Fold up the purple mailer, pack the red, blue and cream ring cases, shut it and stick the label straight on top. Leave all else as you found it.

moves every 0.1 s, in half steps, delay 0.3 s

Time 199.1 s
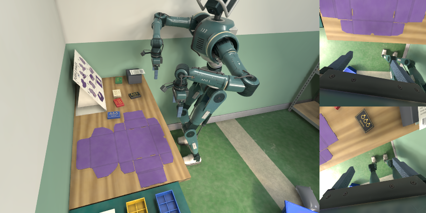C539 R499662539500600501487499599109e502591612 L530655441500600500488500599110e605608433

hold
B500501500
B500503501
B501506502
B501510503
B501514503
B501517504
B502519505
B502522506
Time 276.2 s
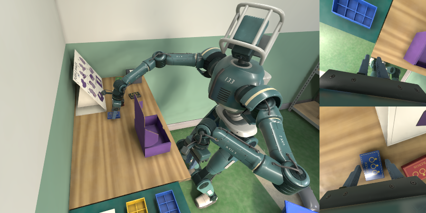C539 R437704476475597494478500598069e505626525 L543674369487599494455500590020e613632333

R500502500
R500504500500500500495
R500504500
R500504500500500500495
hold
R500502500500500500495
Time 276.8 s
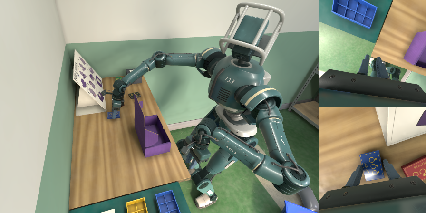C539 R437705476475597494478500598059e505626525 L543674369487599494455500590020e613632333

hold
R500502500500500500495
hold
R502496500500500500505
R504470500
R510440502
R542436503
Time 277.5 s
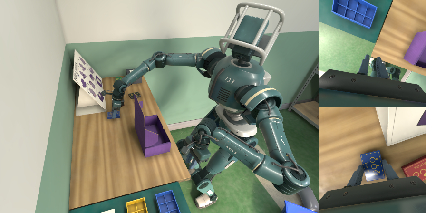C539 R437705476475597494478500598053e505627525 L543674369487599494455500590020e613632333

R574448505500498500500
R590458507500496500500
R594462507500496498500
R596464507500496498500e522464555
R594464509e522464545
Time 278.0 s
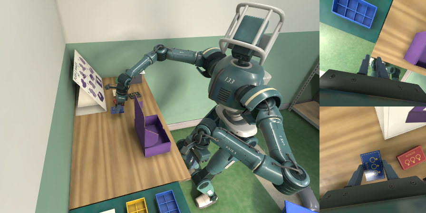C539 R445693477474596494478500598053e507617535 L543674369487599494455500590020e613632333

R594464507502496500500 L500500500
R594464507
R596464507500496498500
R594466501
R587472477500496498500
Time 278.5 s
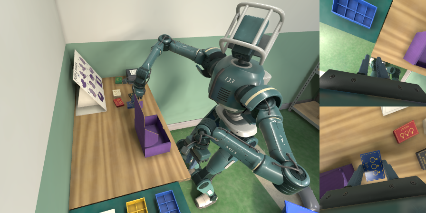C539 R471682479474596493474500597053e513608549 L543674369487599494455500590020e613631333

R576478449
R557490426502496500500e474478431
R537500411500496500500e469480409
R521508401500496498500
R511512400
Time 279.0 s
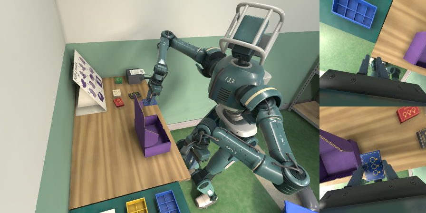C539 R495674475475597492472500596053e515603552 L543674369487599494455500590020e613631333

R503516400498496500500
R497516400
R495518400498496500500
R497518400500496500500
R497518400500496500500
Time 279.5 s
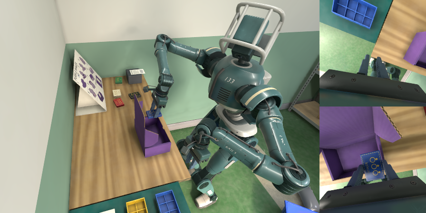C539 R501676448476597492468500595053e508602525 L543674369487599494455500590020e613631333

R495516408
R496510444
R497504482498498502500
hold
hold
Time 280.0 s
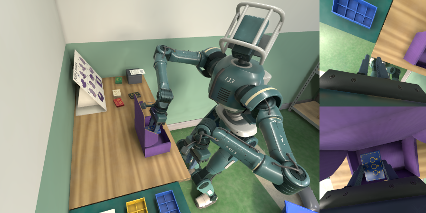C539 R500681422476597492466499594053e509608499 L543674369487599494455500590020e613631333

hold
hold
hold
R498498500
hold
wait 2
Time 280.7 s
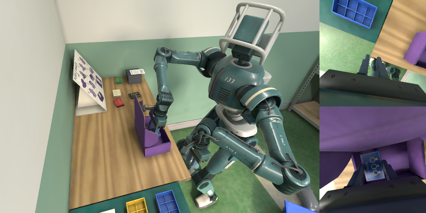C539 R500682419475597491465500594053e509609497 L543674369487599494455500590020e613631333

R500526500
R500554500
R500568500
R500568500e501530484
R502564500
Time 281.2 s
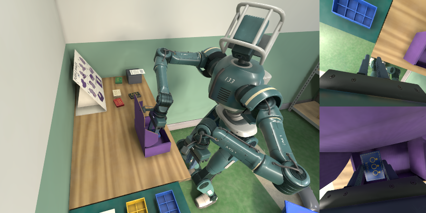C539 R499685419475597491465500594053e509610497 L543674369487599494455500590020e613631333

R500556500
R500544500
R500530500
R500514500
hold
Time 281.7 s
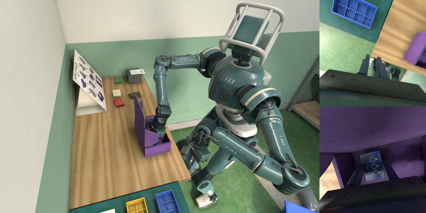C539 R499702419476597491465500594053e509618494 L543674369487599494455500590020e613632333

hold
R500500500500500500500
hold
hold
hold
R498502500500500500510
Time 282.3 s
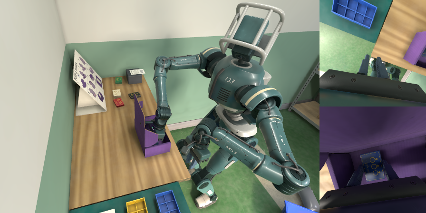C539 R499704419475596491465500594053e509620493 L543674369487599494455500590020e613632333

R498502500500500500508
hold
hold
R502498500
hold
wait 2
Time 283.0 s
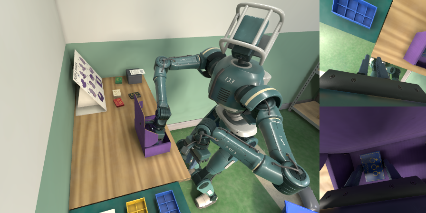C539 R499704419475596491465500594061e509620493 L543674369487599494455500590020e613632333

hold
hold
R500500500500500498500
hold
R502502500
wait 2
R502470500
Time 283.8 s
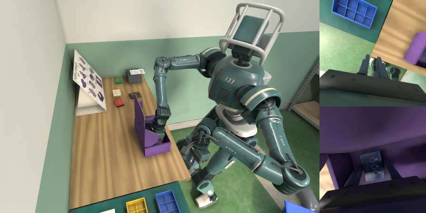C539 R499704419476597491465500594061e509620494 L543674369487599494455500590020e613632333

R502438500
R500414500
R500408506
R499428536502502498500
R498456570502504498500
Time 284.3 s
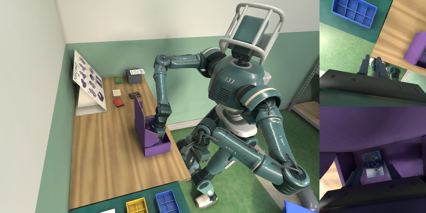C539 R500698419476597491465500594061e509617495 L543674369487599494455500590020e613632333

R497476592502506496500
R497486600502506496500
R498492602502506496500
R498492602502506496500e505488598
R497490600502506496500e513484596
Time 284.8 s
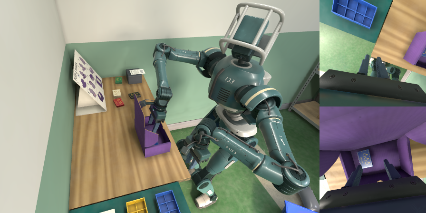C539 R499681432477597492467500595061e507606509 L543674369487599494455500590020e613632333

R497492600502506496500
R497492600502506496500
R498492602502506496500
R498492602502506496500
R498490602502506496500
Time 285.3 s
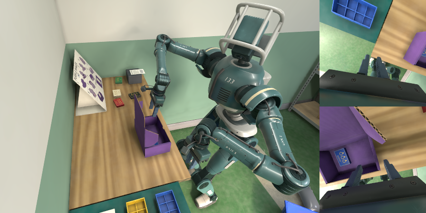C539 R499679460480598494473501596061e509603536 L543674369487599494455500590020e613632333

R498490602502506496500e555508590
R498492602504506496500e559512584
R496490602502506496500e565518578
R497492594502506496500e565526572
R500496558e539518539
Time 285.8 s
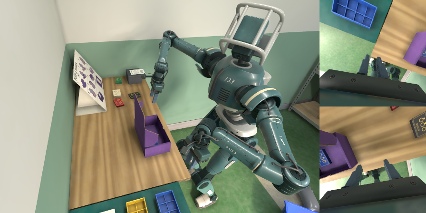C539 R498676488484599496478501598061e521606563 L543674369487599494455500590020e613632333

R501500520
hold
hold
hold
B500496500
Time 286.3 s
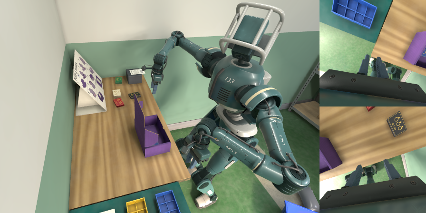C539 R498674507486599497482500598061e534610578 L543674369487599494455500590020e613632333

B501490500
B502482500
B503476500
B504471501
B504469501
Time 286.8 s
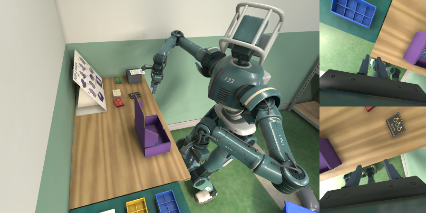C539 R497674508486599498482500598061e533610579 L543674371487599494455500590020e612632335

B504467501
B504468500
B504471500
B503475501
B502480501
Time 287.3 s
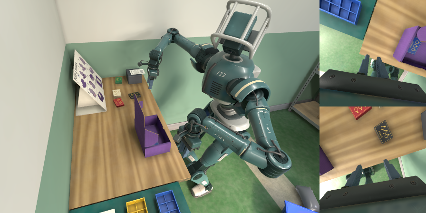C539 R490674522486599497482500598061e526610593 L536674385487599494455500589020e605632349

B501487500
B501494500
hold
hold
hold
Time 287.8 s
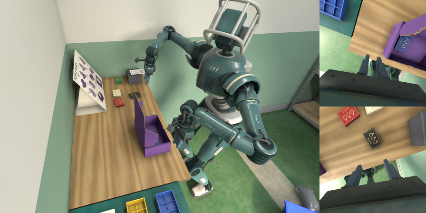C539 R485674534486599497481500598061e520610605 L531674397487599494455500589020e600632360

hold
hold
R463510481500492500533
R429522460500486502500
R414528453500484502500
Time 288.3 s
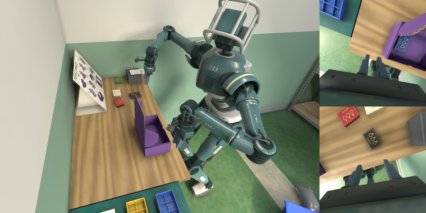C539 R484674534486599497481500598061e520610605 L531674397487599494455500589020e600632360

R414526455498482502500
R416526455498482502500e452498438
R414526455498482502500e454502434
R414526453498484502500e456510429
R414526455498484502500
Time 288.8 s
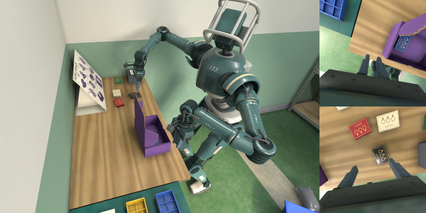C539 R463681523486599495467500594094e506609590 L531674397487599494455500589020e600631361

R414526455500482504500
R421526459500484504500
R451516472498490502500
hold
R498498500
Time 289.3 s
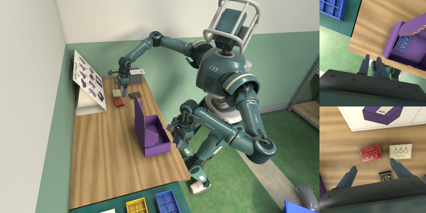C539 R442688511485599492453500589094e497612574 L531674397487599494455500589020e600632361

hold
R500506500
R500538500
R502570502500502500500
R502572502
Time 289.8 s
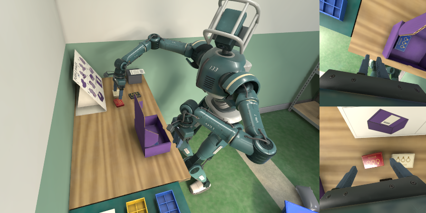C539 R438689509485598491451500587094e495615568 L531674397487599494455500589020e600632361

R500554500
R500530498
hold
hold
hold
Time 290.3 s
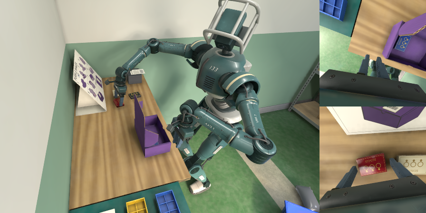C539 R439704509485598491452501588094e494622566 L531674397487599494455500589020e600632361

R500500502500500500495
R500502502
R500504500500500500495
hold
R500502500500500500495
R500502500
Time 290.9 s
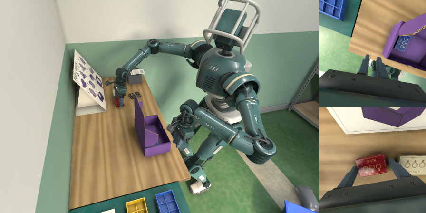C539 R439705509485598491452500588089e494622566 L531674397487599494455500589020e600632361

R500502500500500500495
R500502500
R500502500500500500495
R500502500502500500505
hold
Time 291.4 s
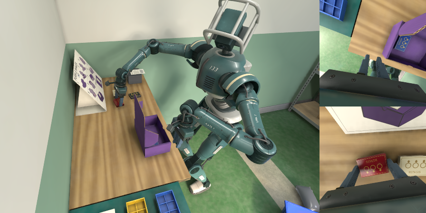C539 R439705509485598491452500588078e494623566 L531674397487599494455500589020e600632361

R500502500500500500505
hold
R500496500
R504468498
R512440492e504458510
R539440475500502500500e504458510
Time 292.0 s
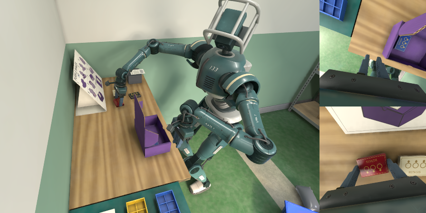C539 R439705509485598491452500588078e494623566 L531674397487599494455500589020e600632361

R569460458500504500500e504464506
R584470451500504500500e502470500
R586472449500504498500
R586472447500504498500
R586474447
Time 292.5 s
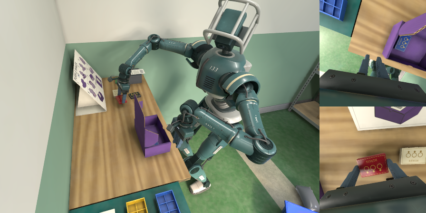C539 R447694504484598492453500588078e495614568 L531674397487599494455500589020e600632361

R586474447500504500500
R584474449500506500500
R584474445500504498500
R580476441500504498500e496476446
R570482430500504498500e496480430
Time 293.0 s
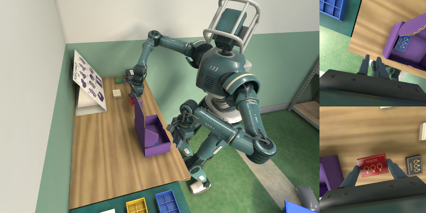C539 R471686490484598492456500590078e495608564 L531674397487599494455500589020e600631361

R557488418500504500500e497488414
R541496407500504500500e499500408
R523500401500504498500e505508402
R503502400498504498500
R485502400498504500500
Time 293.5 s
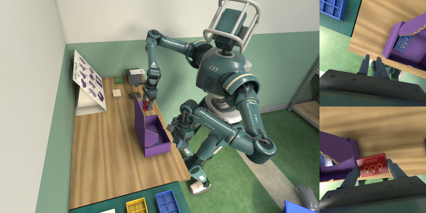C539 R492681469484598494461499592078e494603542 L531674397487599494455500589020e600632361

R473502401498504500500
R469502409500504500500
R478502445
hold
hold
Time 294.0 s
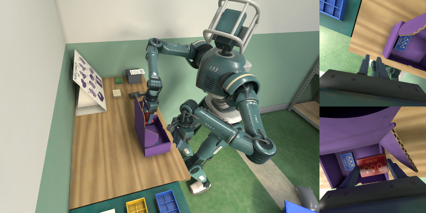C539 R490681445485599494464500593078e497607521 L531674397487599494455500589020e600632361

R498500502
R500504498
R500526496500504500500
R500548494500506500500
R498564496
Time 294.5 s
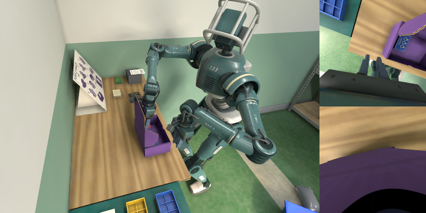C539 R488682438484599494465500594078e499609514 L531674397487599494455500589020e600632361

R498568500
R500566500
R500558500
R500544500
R500530500
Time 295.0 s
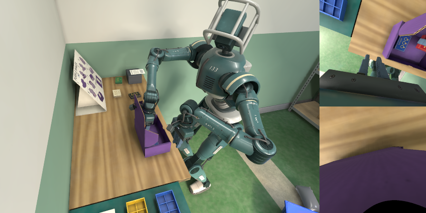C539 R488694437484599495468500595078e500617511 L531674397487599494455500589020e600632361

R500514500
hold
R500506500500500500500
hold
R500500500
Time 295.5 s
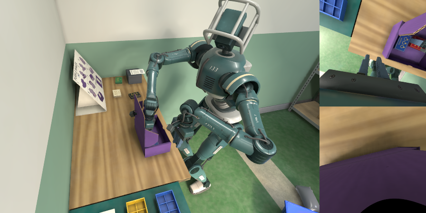C539 R488704437484598494467500595078e500623510 L531674397487599494455500589020e600632361

hold
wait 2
R500500500500500500510
R500500500500500500509
hold
hold
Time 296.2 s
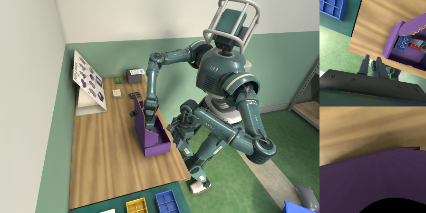C539 R488704437484598494468500595078e500623510 L531674397487599494455500589020e600632361

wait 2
R500468500
R502434500
R502408500
R504404508
R521430537500500500500
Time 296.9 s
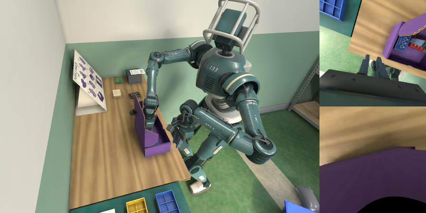C539 R488699437483598494467500595087e500621510 L531674397487599494455500589020e600632361

R540464571
R549484588500500502500
R545492594500502502500
R519500597500502502500
R485504599e491484590
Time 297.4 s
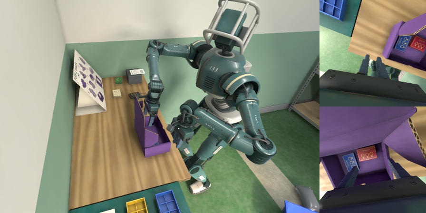C539 R494682447483598494468500595087e497608520 L531674397487599494455500589020e600632361

R455508592500502502500
R437510584
R429510581
R427510581500500502500
R427510581
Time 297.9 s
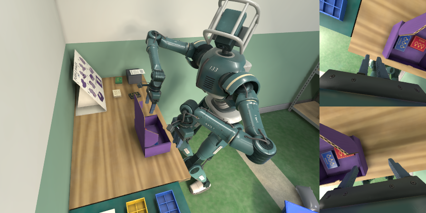C539 R492682472480598493469500595087e494602544 L531674397487599494455500589020e600632361

R427510579500502502500e514508570
R427508579500502502500e516506561
R427506579500502504500e518510559
R429508579e518514553
R427510581500500502500e518514547
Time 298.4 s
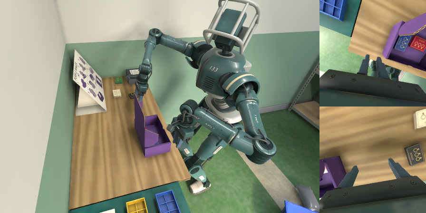C539 R472684494479598493469500595087e496606566 L531674397487599494455500589020e600632361

R427508579
R429508579500502502500
R427508579500502504500
R427508579
R427508579498500502500
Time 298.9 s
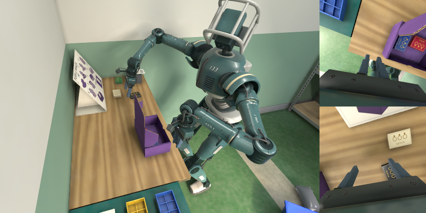C539 R452687516478597493470500595087e501609580 L531674397487599494455500589020e600632361

R433508574498502502500
R460504545
R486500514
hold
hold
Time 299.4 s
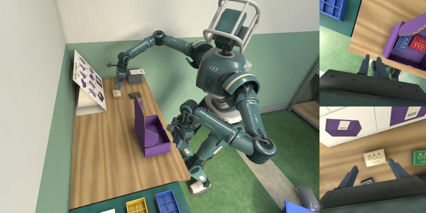C539 R432689537476597492471501596087e503615586 L531674397487599494455500589020e600632361

hold
R500500500
R496520498500498502507
R490556494500496502500e487514480
R488574494502496500500e483524473
R492564496
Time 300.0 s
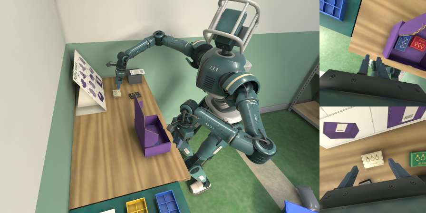C539 R432689537476597492471500596087e503615586 L531674397487599494455500589020e600632361

R498542500500498500500
R502518502
hold
R500500500
hold
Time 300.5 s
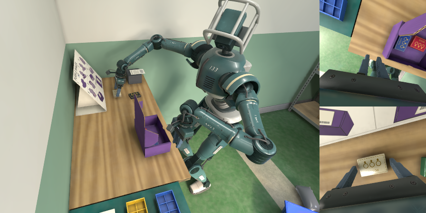C539 R430704536476597492468500595094e500620581 L531674397487599494455500589020e600632361

hold
R500500500500500500495
R500502500
R500504500500500500495
R500504500500500500495
R500502500500500500495
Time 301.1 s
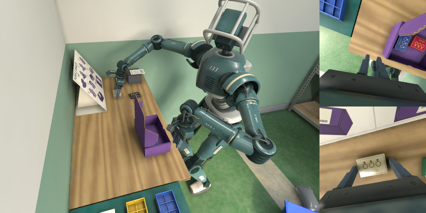C539 R430704536476597492468500595089e500621581 L531674397487599494455500589020e600632361

R500502500500500500495
R500502500500500500495
hold
R500502500500500500495
hold
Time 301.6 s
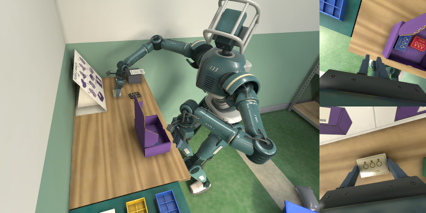C539 R430705536475597492468500595079e500621581 L531674397487599494455500589020e600632361

R500498500500500500505
R500474500
R500446500
R500426500500500500505
R502418500
R500416500
R500420500
R500450500
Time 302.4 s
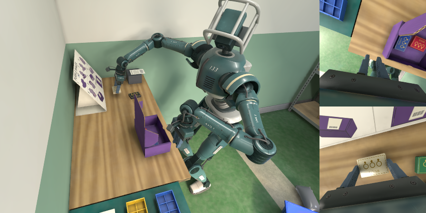C539 R431695536475597492468500595078e501617583 L531674397487599494455500589020e600632361

hold
R500500500
hold
hold
B499504499
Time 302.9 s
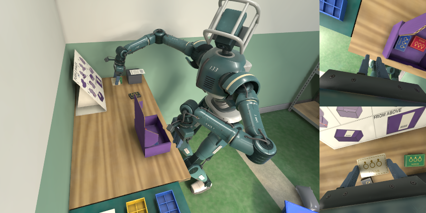C539 R430679536476597492468500595078e503611585 L531674397487599494455500589020e600632361

B498510499
B497517498
B496523497
B495528496
B495532496
B494533496
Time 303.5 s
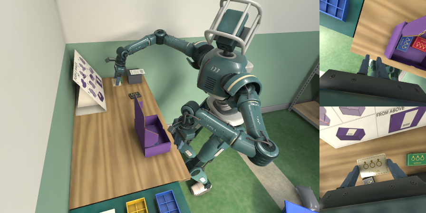C539 R433680533476597492469500595078e505611582 L532674393487599494455500589020e601632357

B494533496
R500500500 B495531496
B496528496
B496523496
B497517497
